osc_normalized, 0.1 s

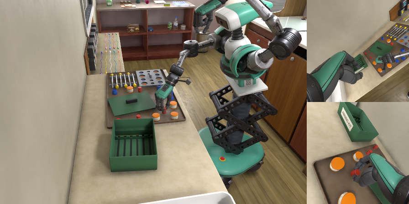R 542 288 35, -1 0 -100, 77 64 -1, 15, tips 15 31 124, 24 60 125, 6 62 125, -10 40 64, -21 39 57. L 399 351 482, 0 0 -100, -100 0 0, 5, tips 15 -32 124, 16 -60 125, 6 -44 75, -10 -40 66, -21 -39 60. Base. Camera 654 1378 779, -4 -84 -54, -100 5 0

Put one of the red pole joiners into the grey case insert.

[0.000, 0.000, 0.062, 0.000, 0.000, 0.000, 1.00, 0.000, 0.000, 0.000, 0.000, 0.000, 0.000, 0.000, 0.000, 0.000, 0.000, 0.000, 0.000, 0.000, 0.000, 0.000, 0.000, 0.000, 0.000, 0.000, 0.000, 0.000, 0.90, 0.000, 0.000, 0.000, 0.000, 0.000, 0.000, 0.000, 0.000, 0.000, 0.000, 0.000, 0.000, 0.000, 0.000, 0.000, 0.000, 0.000, 0.000]
